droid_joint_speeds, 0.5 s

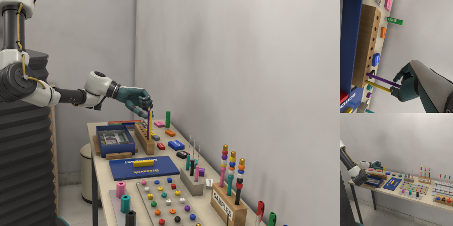R joints -29 31 108 -46 -58 20, 301 -506 139, -3 -89 -46, 100 -3 0, 5, tips 16 32 124, 16 61 126, 6 43 74, -10 40 66, -21 39 60. Torso joints 433. Base. Camera -505 -1279 494, 74 61 -29, 65 -76 5

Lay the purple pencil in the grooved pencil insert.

[0.00, 0.00, 0.00, 0.00, 0.00, 0.00, 1.00, -0.002, 0.010, 0.000, 0.001, -0.014, 0.000, 0.000, 0.000, 0.000, 0.000, 0.000, 0.000, 0.000, 0.000, 0.000, 0.000, 0.000, 0.000, 0.000]
